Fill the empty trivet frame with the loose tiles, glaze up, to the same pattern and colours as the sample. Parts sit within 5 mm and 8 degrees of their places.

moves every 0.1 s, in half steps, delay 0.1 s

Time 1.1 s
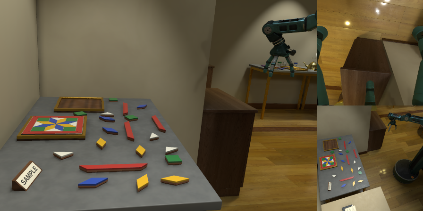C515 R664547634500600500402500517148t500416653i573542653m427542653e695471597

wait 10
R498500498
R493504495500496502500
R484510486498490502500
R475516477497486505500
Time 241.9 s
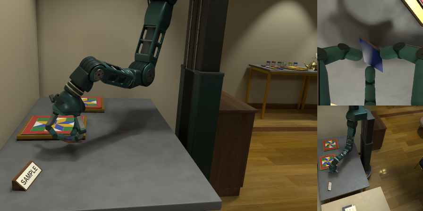C515 R430592478500600499597500525032t500477636i523513637m480512636e487545534

R450500608502550501500m507499497
R453500611502554501500m507499497
R457500610502556501500m507499497
R461500612502556501500m507499497
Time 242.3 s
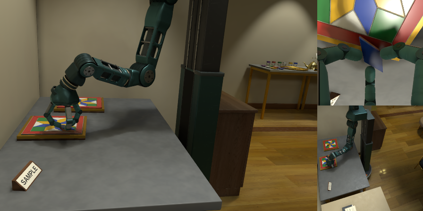C515 R420592503500600499599500483032t500477636i523513637m480512636e487547542

R465500615502558501500m507500497
R469500614502560501500m507500497
R471500613502560501500t500502499m507500497
R475500609503560499500i489493492m507500497
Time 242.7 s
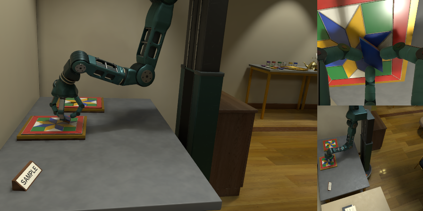C515 R414592525500600499584500446032t500477636i523513637m480512636e486547547

R479500609503560499500m507500497
R482500605502562501500m507500497
R483500603502562501500m507500497
R483500603502560501500m507500497
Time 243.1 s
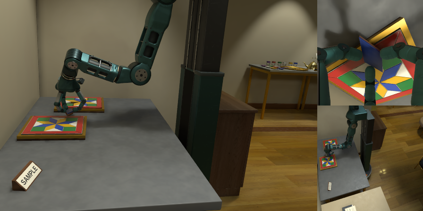C515 R410592549500600499550499413032t500477636i523513637m480512636e482547550

R485500602502560501500m507500497
R483498602502560501500m507501497
R481500601501560498500m507501497
R480502605501560498500m507501497
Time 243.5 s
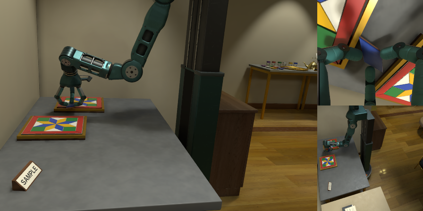C515 R407593572500600499506499400032t500477636i523513636m480512636e473544556

R478502606502560501500m507501497
R474504599502554501500m507501497
R473506586502544501500m507501497
R481506561502530501500m507501497
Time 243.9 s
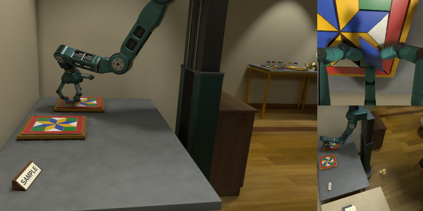C515 R401594593500600499465499406032t500477636i523513636m480512636e460537564

R489504536502518501500m507501497
R493500515500508500500t500501500i490494493m505501498
R499498502500502500500t500500499i491495495m504501499
R501500498m504501499
